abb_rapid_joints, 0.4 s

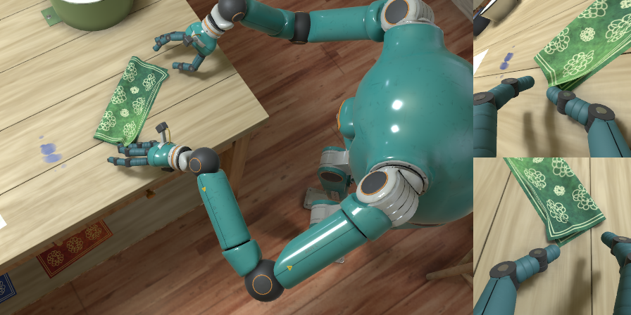R joints 69 24 -9 102 37 -93 70, 632 -70 893, 53 40 -74, 79 -56 26, 59, tips 0 1 140, 12 67 147, -12 86 140. L joints 64 56 -34 109 25 -60 100, 679 185 880, 85 -18 -50, -47 -70 -54, 33, tips 0 2 142, 12 -30 147, -12 -66 146. Torso joints 388. Camera 390 662 2124, 2 -38 -92, -97 -22 7
T_ROB_R: MoveAbsJ [68.5,23.7,-9.1,102.4,36.8,-93.4,69.6], vmax, fine, tool0;
T_ROB_R: g_MoveTo 59.0;
T_ROB_R: Set_thumb [0.0,0.8,139.7];
T_ROB_R: Set_index [11.5,67.5,146.6];
T_ROB_R: Set_middle [-11.5,86.3,140.3];
T_ROB_L: MoveAbsJ [64.3,55.7,-33.8,108.5,25.1,-59.5,100.5], vmax, fine, tool0;
T_ROB_L: g_MoveTo 32.5;
T_ROB_L: Set_thumb [0.0,1.8,141.8];
T_ROB_L: Set_index [11.5,-29.5,146.6];
T_ROB_L: Set_middle [-11.5,-66.0,146.4];
Set_torso [387.6];

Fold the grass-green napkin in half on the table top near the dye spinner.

T_ROB_R: g_MoveTo 58.8;
T_ROB_R: Set_thumb [0.0,1.0,139.6];
T_ROB_R: Set_index [11.5,67.4,146.7];
T_ROB_R: Set_middle [-11.5,86.1,140.2];
T_ROB_L: MoveAbsJ [61.9,61.2,-30.3,113.6,29.3,-60.3,100.3], vmax, fine, tool0;
T_ROB_L: g_MoveTo 31.9;
T_ROB_L: Set_thumb [0.0,1.6,141.7];
T_ROB_L: Set_index [11.5,-29.1,146.5];
T_ROB_L: Set_middle [-11.5,-65.5,147.1];
